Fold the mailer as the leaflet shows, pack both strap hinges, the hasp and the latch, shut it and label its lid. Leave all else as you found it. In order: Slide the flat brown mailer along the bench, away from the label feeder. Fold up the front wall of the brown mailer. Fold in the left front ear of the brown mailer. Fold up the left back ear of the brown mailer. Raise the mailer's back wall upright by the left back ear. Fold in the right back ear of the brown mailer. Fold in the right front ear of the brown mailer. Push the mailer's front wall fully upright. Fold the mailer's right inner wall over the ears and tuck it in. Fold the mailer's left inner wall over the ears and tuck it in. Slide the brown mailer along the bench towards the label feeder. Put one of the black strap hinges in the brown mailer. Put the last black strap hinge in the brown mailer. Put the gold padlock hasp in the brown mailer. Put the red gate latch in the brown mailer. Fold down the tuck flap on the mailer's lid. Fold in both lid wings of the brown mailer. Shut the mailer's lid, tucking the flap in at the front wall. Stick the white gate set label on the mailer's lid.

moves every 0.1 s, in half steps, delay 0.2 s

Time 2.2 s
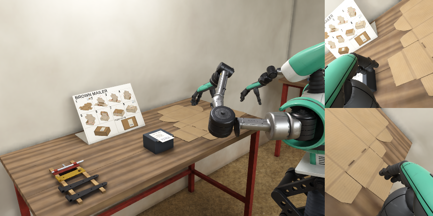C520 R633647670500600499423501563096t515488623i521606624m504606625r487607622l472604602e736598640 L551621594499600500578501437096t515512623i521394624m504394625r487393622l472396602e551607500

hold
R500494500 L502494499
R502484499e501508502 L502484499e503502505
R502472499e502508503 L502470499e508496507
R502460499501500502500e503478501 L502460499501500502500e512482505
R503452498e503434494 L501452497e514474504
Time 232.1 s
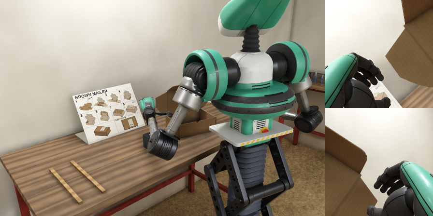C520 R576625659443549567468413537033t515523624i521570625m504571625r488571622l472573609e663630553 L478637633491557582507582443033t515477624i521429625m504429625r487428622l472427609e495627494

R528544558494498494500
R504534560496500497500
R477526561498500497500
R461518561
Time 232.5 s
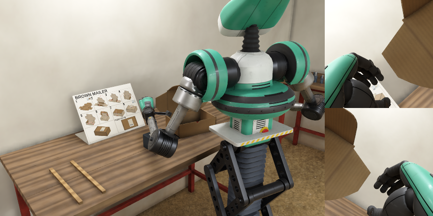C520 R585635671444556561462417542033t515522624i521570625m504571625r488571622l472573609e675620567 L478638637491557582507582443033t515477624i521429625m504429625r487428622l472427609e495628500

R468510541
R485504515500500500500
hold
hold
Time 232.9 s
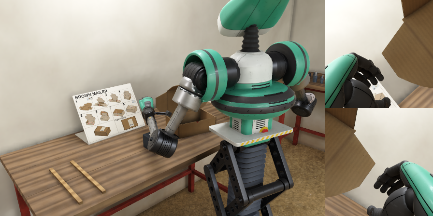C520 R578639682445557560461418542033t515522624i521570625m504571625r488571622l472573609e668620579 L477638637491557581507582443033t515477624i521429625m504429625r487428622l472427609e495628500

R501498497
hold
L498500501
L497500499
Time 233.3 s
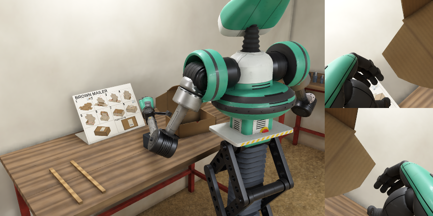C520 R579639681445557560461418542033t515522624i521570625m504571625r488571622l472573609e668620579 L478638637491557582507582443033t515477624i521429625m504429625r487428622l472427609e495628500

hold
hold
hold
R483498491 L519494505
R469494481 L538490511
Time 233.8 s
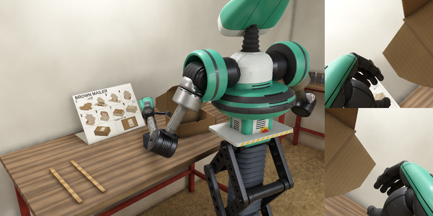C520 R578639681445557560461418542033t515522624i521570625m504571625r488571622l472573609e668621579 L477638637491557582507582443033t515477624i521429625m504429625r487428622l472427609e495628500

R472496474 L541492507e494496501
R484500472 L533498498e497498495
R495500471 L527500487e504502486
R498502464 L527502478500500500500e511504478
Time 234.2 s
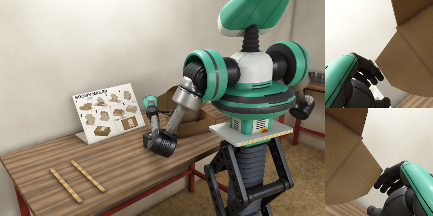C520 R574638678445557560461418542033t515522624i521571625m504571625r488571622l472573609e665623576 L483637638491557581507582443033t515477624i521429625m504429625r487428622l472427609e494627500

R501502456 L534502470
R501504449 L540502464
R500508443i502502500 L543508462
R497512442 L546510463i502499500
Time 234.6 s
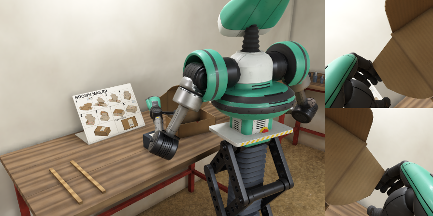C520 R575638671444557560462418543033t515522624i520570625m504571625r488571622l472573609e666625570 L488637634490557582508582443032t515477624i519430625m504429625r487428622l472427609e496628496

R489512444i502501500 L551512469i502499500
R484512447i502500501 L554514477
R488508466i501499501 L536510487
hold
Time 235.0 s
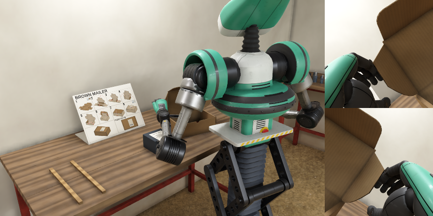C520 R574640659444557560462418542034t515522624i521572625m504571625r488571622l472573609e667627558 L498639626490557582507582444033t515477624i521429625m504429625r487428622l472427609e504630488

Li501501500
Li501501501
R499498503500498500500t500497500i500502499m500503500r500503500l500503500 L497496502498502501500t500504500i501497501m500496500r500497500l500496500
R502478520498488497500t500492500i499509499m500509500r500509500l500508500 L484476513497512502500t500509500i500490500m500491500r500491500l500491500
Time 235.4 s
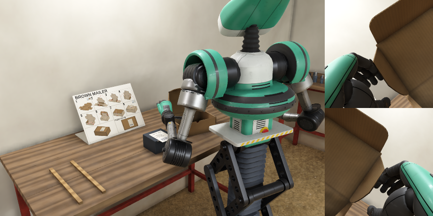C520 R573641655445557560461418542034t515522624i522571626m504571625r488571622l472573609e666628554 L502640624490557582507582443033t515477624i522428625m504429625r487428622l472427609e508631486

R502458540499478494500t500487500i499515499m500513500r500513500l501511500 L471458525497522502500t500513500i500484499m500487500r500488500l501490500
R504454548499474494500t500490500i499515499l501508500 L461456529494526501500i500485499
R507460549497478495500i500511499m500505500 L463460528494524501500i499489499m500495500l500496500
R501458547497486495500i500506500l500503500 L467458532496516500500r500498500l500497500
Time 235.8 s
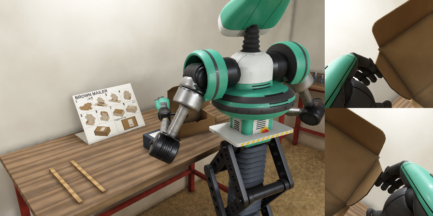C520 R573637658441559555456419539049t515515624i521579625m504579625r488580622l472581609e673622566 L499635627496558581501581442050t515485624i522420626m504421625r487420622l472419609e493625489

R490454544499492498500i500500501 L474454540498508501500i499502500
R475456537500496500500i500495501 L488456544i500506500l500499500
R462464526 L506464544
R446474502i500496500 L534474541
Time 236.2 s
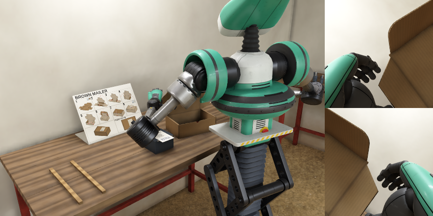C520 R572628668437561547449421535063t515510624i521590625m504584625r488585622l473587609e679607585 L492627634506561579493579439063t515491624i521410625m504416625r487416622l473414609e475612497

R438484479 L556484535
R438494466 L568494528e502500545
R444502460503500501500 L567502518i500501501e511512533
R468516456506500503500 L553514493508500502500t501499501e531540499
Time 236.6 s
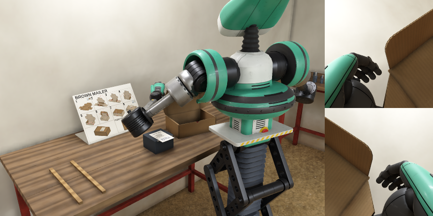C520 R561622670436562546449421535060t514509624i521584625m504584625r488585622l473587609e673610590 L498621643506562579493579439061t514491624i521415625m504416625r487415622l473414609e471607508

R497528449513500507500t504501500 L543526469515502506500t504498501e557568463
R514532447519500510500t506501501 L535528455520502507500t507498501
R519526448522500511500 L531524453523500508500t509499501
R519524455519500510500t507500501 L521526456519498510500t510499501
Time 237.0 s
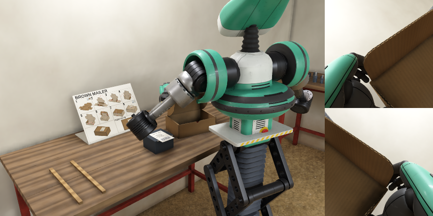C520 R555625661435558550450419530060t511509624i521584625m504584625r488585622l473587609e667620582 L509623642504557582490582443060t509491624i521416626m504416625r487415622l473414609e477614508

R516524463517500509500t507501500 L510534460514496508500t510498500e710580458
R515524466516500507500t507501500i501499500 L506536462511498508500e674542476
R515528466516500507500 L509536463514500508500e634516485
R515536462518498508500i501498500 L513540458517500509500t504498500e604502485
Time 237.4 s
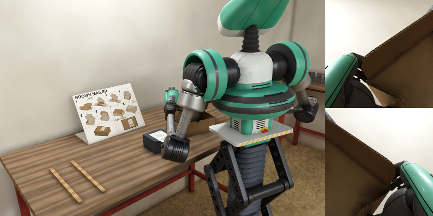C520 R558629652432545557456412518061t514509624i520585625m504584625r488585622l473587609e668625569 L514627634502545589485588455060t515491625i521416626m504416625r487415622l473414609e512634496

R515536462511496503500t504502500i500497500 L513538458510502506500t503499500e550496474
R517532470498492492500 L508532466495506503500t502499500e476492461
R517524477487490484500i500497500 L503522473479510500500t501499500e406486454
R515518485478488480500t501502500 L500516479470512496500t500499500i500501499e356470459
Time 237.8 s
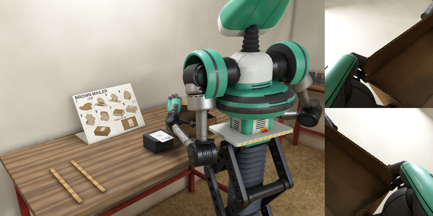C520 R562635645429536561460409508061t517509624i521585625m504584625r488585622l473587609e668626561 L517634626500536593480591465059t518490624i521415626m504416625r487415622l473414609e533636492

R514516488473486476500 L502510483467514493500t499499500e326448476
R515514489475486475500t500502500i500496500 L504506486465514494500t499499500
R514512492475486475500 L505506488466514496500t499499500i500499500
R512512493473486476500t500502500 L501508486466516496500
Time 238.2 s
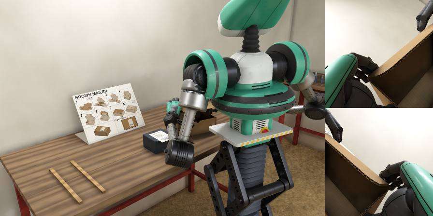C520 R565640640431554548447417516060t517509624i521586625m504584625r488585622l473587609e678617568 L518639621509554584477583449059t517490624i521417625m504416625r487415622l473414609e505629484

R513508495475488475500t498500500i500495501 L498510485466514496500t500499500
R513508495477488479500t498499500 L495510487469512497500t499500500
R511506496480490481500i500494500 L496508489471510498500
R511504499489494488500t499499500i500494500 L498504492481506499500t499501500
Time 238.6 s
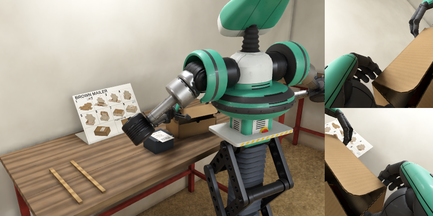C520 R568643638439573530431432524059t517511624i521586625m504584625r488585622l473587609e686601582 L518642617518573566473568432059t516490624i521416625m504416625r487415622l473414609e471605493

R506500499495498496500
R502500499
L502498499500502500500
hold
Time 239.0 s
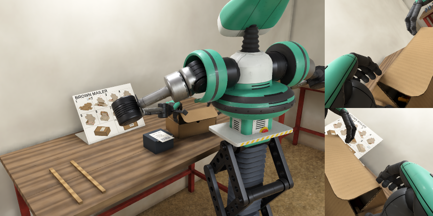C520 R570644637444581520424441527059t515510624i521584626m504584625r488585622l473587609e687590591 L517643615521581555471559424059t515490624i521416625m504416625r487415622l473414609e463592499

hold
Ri499496499
hold
hold
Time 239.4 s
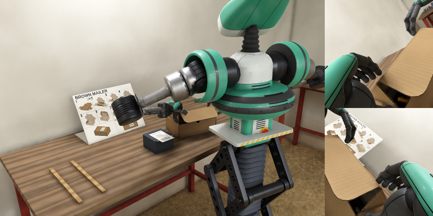C520 R570644637444581520424441527059t515510624i521583626m504584625r488585622l473587609e687590591 L517643615521581555471559424059t515490624i521416625m504416625r487415622l473414609e463592499

Ri500498500 L504498500
hold
hold
Ri501498500
Ri501499500
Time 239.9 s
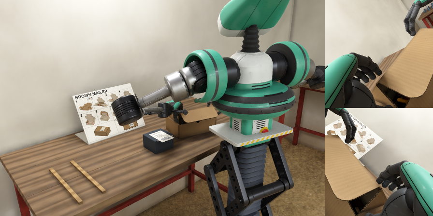C520 R570644637444581520424441527058t515510624i520583625m504584625r488585622l473587609e687590591 L518643615521581555470559425059t515490624i521416625m504416625r487415622l473414609e463592499

R500494500499502498500 L492494502498500501500e498494501
R501480502497508495500 L477486504492500502500e485464511
R500470504495512491500i500499500 L463478507487500505500e477438520
R501468506495514491500 L456474508485500506500e477426524
R499464507497516490500 L456478515485500506500e483428530
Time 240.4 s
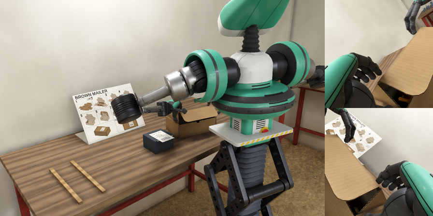C520 R570642637446582520424442529059t515510624i521583625m504584625r488585622l473587609e687589591 L516642615521583553470557423059t515490624i521416625m504416625r487415622l473414609e461589500

R497460504496518489500i500500501 L451492532484500504500e488434548
R497454502493520488500 L451500548484500504500
R490456499489524485500i500501500 L446512564482498505500
R483458494487526484500 L444522577483498507500
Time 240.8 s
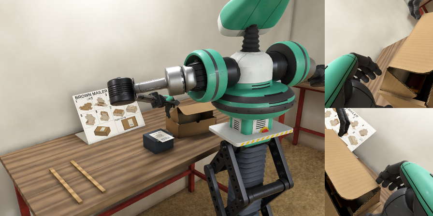C520 R570635639455586523424450540059t515510624i521583625m504584625r488585622l473587609e688588590 L505638619517589543468546417059t515490624i521416625m504416625r487415622l473414609e458575507

R475460489486526483500e462530530 L459536582487498505500
R472462483485526481500 L481550581
R470466480485526481500 L506562563497498502500
R469472481484526484500 L523568542
